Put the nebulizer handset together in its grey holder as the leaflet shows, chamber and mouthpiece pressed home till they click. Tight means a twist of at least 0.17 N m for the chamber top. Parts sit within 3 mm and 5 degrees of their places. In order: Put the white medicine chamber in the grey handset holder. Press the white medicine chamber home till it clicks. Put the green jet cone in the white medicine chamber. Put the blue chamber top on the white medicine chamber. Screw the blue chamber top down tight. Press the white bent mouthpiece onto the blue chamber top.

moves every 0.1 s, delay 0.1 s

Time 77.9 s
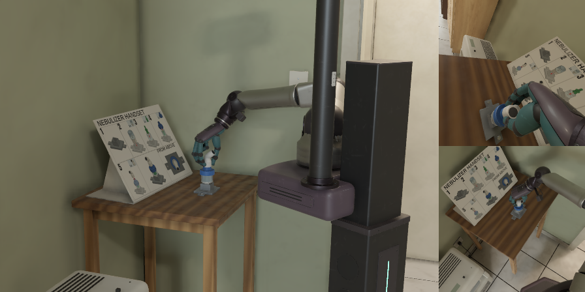C512 R488618741499600499407498463019t515527624i525560625m506563625r490543555l478542550e588553710

R501498498
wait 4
R500498498e499504501
hold
hold
R501498499
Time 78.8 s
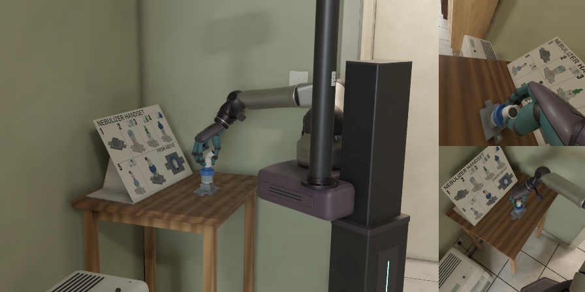C512 R488618741499600499407498463019t515527624i525560625m506563625r490543555l478542550e588553710

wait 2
Rt501517495i498492497m500492497
R501499498t500499500i500499500m500499500
Rt500498500i500502500m500502500
R501499499t500496500i500504500m500504500
R501497503t500492500i501512500m500510500r500499502l500499501
R500493509t500485500i499518500m500518500r500498506l501498505
R499485519t500490500m500514500r500499505l501499504
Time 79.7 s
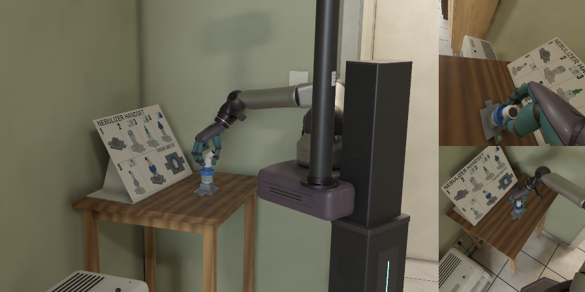C512 R488617741499600499407498463034t515520624i525569625m506570625r490542556l478541551e588553710

R500477528t500495500m500507500r500497504l501498504
R501467534i499502500r500499505l501499504
R503461536t500501500
R504455534l500501503
R506453531r500500502l500500502
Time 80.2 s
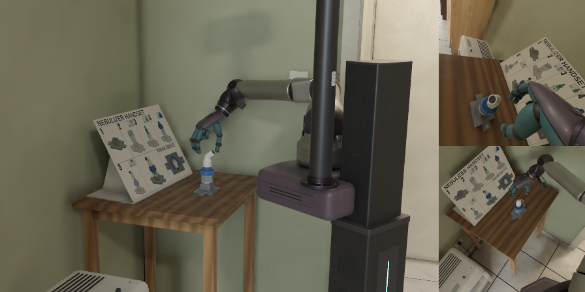C512 R488607753498600499407498463053t515513624i524581625m506581626r490540564l479539558e581551711

R507453528
R506458524r500500501e473491500
R505467518
R503478511
R502489506
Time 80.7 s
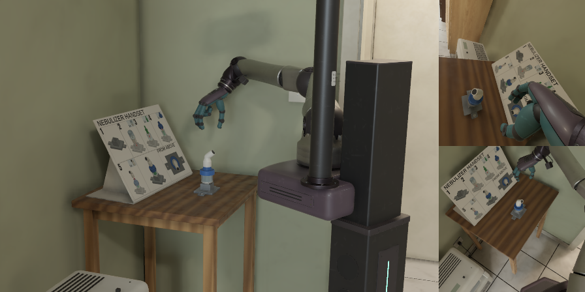C512 R490589766498600499407498463052t515513624i524580625m506581626r490540566l479539560e571545711

R501495502
hold
hold
hold
hold
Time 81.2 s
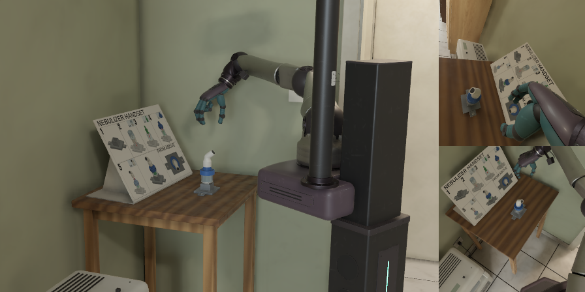C512 R491586767499600499407498463052t515513624i524580625m506581626r490540566l479539560e568545711

hold
hold
hold
hold
hold
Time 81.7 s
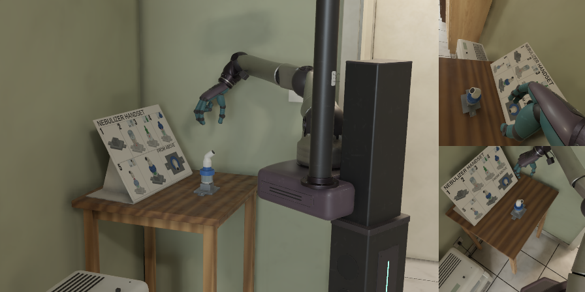C512 R491586767499600499407498463052t515513624i524580625m506581626r490540566l479539560e568545711

done
